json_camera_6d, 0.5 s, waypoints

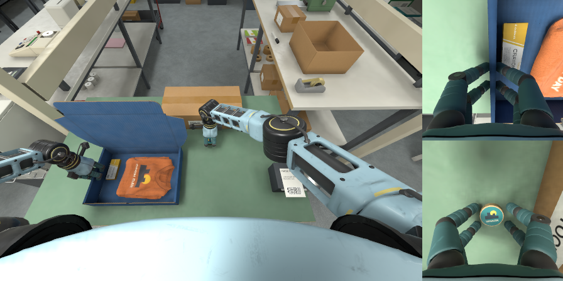R -5 -5 786, -1 50 87, 0 -87 50, 43, tips 19 -30 131, 19 30 131, -19 30 132, -19 -30 131. L -487 143 659, 0 49 87, 100 0 0, 4, tips 19 10 131, 19 -10 131, -19 -10 131, -19 11 130. Base. Head 0 60. Camera 698, 0 -50 -87
{"right": {"position": [-0.005, -0.005, 0.786], "rotation": [-1.000, 0.000, -0.006, -0.004, -0.867, 0.498], "gripper": 0.043, "thumb": [0.019, -0.030, 0.131], "index": [0.019, 0.030, 0.131], "middle": [-0.019, 0.030, 0.132], "ring": [-0.019, -0.030, 0.131]}, "left": {"position": [-0.487, 0.143, 0.659], "rotation": [0.002, -0.870, 0.493, 1.000, 0.001, -0.002], "gripper": 0.004, "thumb": [0.019, 0.010, 0.131], "index": [0.019, -0.010, 0.131], "middle": [-0.019, -0.010, 0.131], "ring": [-0.019, 0.011, 0.130]}, "base": [0.000, 0.000, 0.000], "head": [0.000, 1.050]}

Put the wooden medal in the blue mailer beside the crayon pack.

{"right": {"position": [-0.006, -0.003, 0.789], "rotation": [-1.000, 0.001, -0.006, -0.004, -0.868, 0.497], "gripper": 0.044, "thumb": [0.019, -0.031, 0.131], "index": [0.019, 0.030, 0.131], "middle": [-0.019, 0.030, 0.132], "ring": [-0.019, -0.030, 0.131]}, "left": {"position": [-0.487, 0.143, 0.659], "rotation": [0.001, -0.870, 0.493, 1.000, 0.001, -0.001], "gripper": 0.000, "thumb": [0.019, 0.000, 0.127], "index": [0.019, 0.005, 0.124], "middle": [-0.019, 0.003, 0.126], "ring": [-0.019, -0.003, 0.123]}, "base": [0.000, 0.000, 0.000], "head": [-0.002, 1.049]}
